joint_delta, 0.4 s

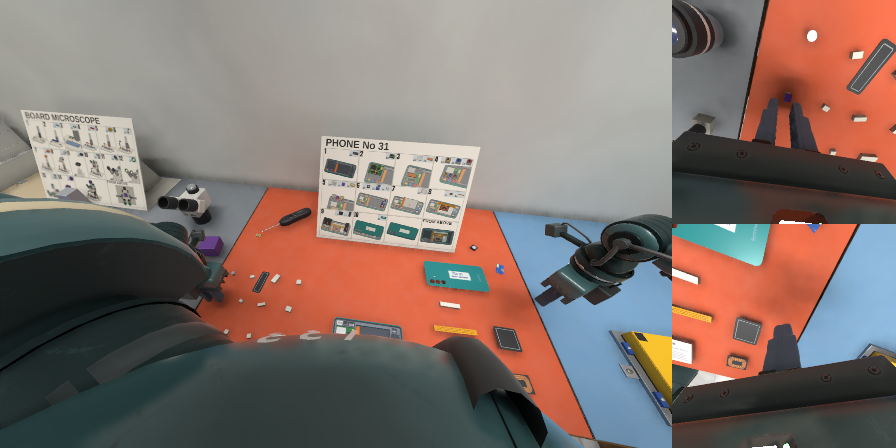R joints 86 47 -102 90 -93 74 -9, 499 -255 94, 1 0 -100, 80 -60 1, 0. L joints 46 107 -97 133 61 -46 -119, 177 418 33, 0 -1 -100, 42 -91 1, 16. Torso joints 390. Base. Head 28 47. Camera 100 38 558, 60 32 -73, 47 -88 0

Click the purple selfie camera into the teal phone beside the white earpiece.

L501494500497497499509500 B500500500
